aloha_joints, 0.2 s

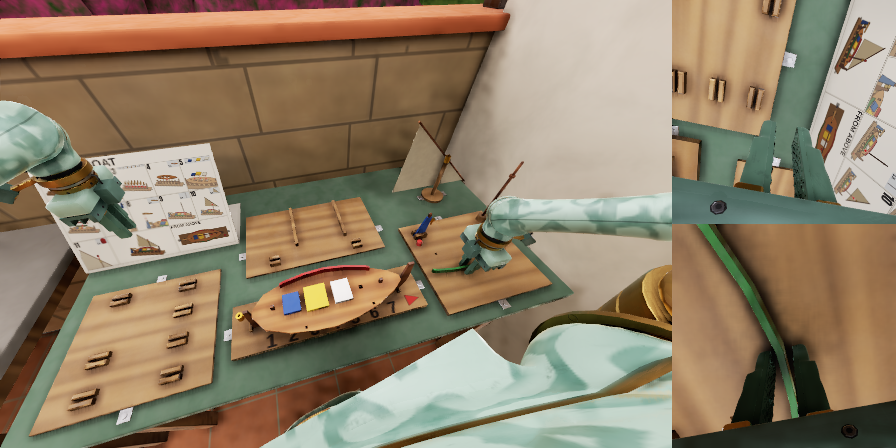R joints 87 95 -119 110 92 -63 -40, 282 -502 14, 0 0 -100, -98 22 0, 17. L joints 92 31 -81 64 121 -115 -29, 601 253 200, 0 0 -100, 99 -16 0, 16. Torso joints 345. Base. Head -24 49. Camera 135 -32 567, 60 -27 -75, -41 -91 0
[1.599, 0.549, -1.415, 1.115, 2.120, -2.009, -0.511, 0.15, 1.521, 1.653, -2.084, 1.926, 1.611, -1.096, -0.703, 0.15, 0.345, 0.000, 0.000, 0.000, -0.421, 0.850]

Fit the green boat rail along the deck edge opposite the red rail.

[1.599, 0.548, -1.415, 1.115, 2.120, -2.009, -0.511, 0.15, 1.520, 1.657, -2.083, 1.932, 1.599, -1.091, -0.697, 0.00, 0.345, 0.000, 0.000, 0.000, -0.420, 0.850]
